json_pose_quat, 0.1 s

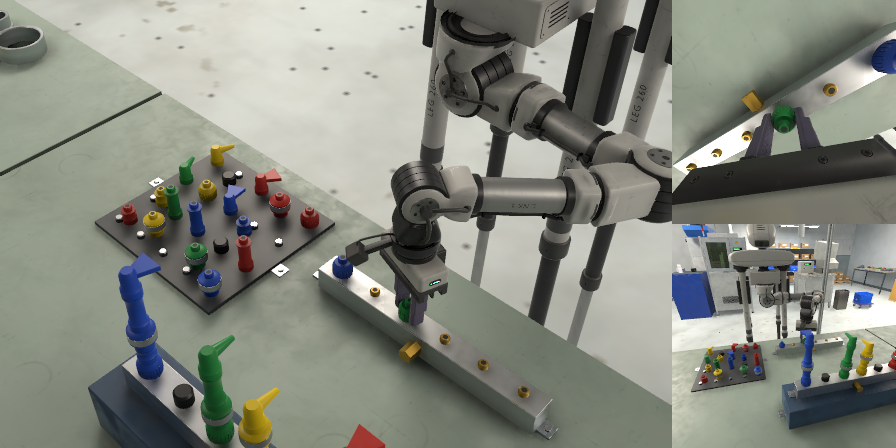R 596 166 54, 0 1 -100, -33 -94 -1, 30. Base. Camera 1262 645 966, -54 -51 -67, -69 73 0
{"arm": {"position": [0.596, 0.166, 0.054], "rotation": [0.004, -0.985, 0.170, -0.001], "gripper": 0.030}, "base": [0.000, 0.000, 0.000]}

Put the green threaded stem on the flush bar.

{"arm": {"position": [0.595, 0.164, 0.051], "rotation": [0.003, -0.985, 0.170, 0.005], "gripper": 0.046}}
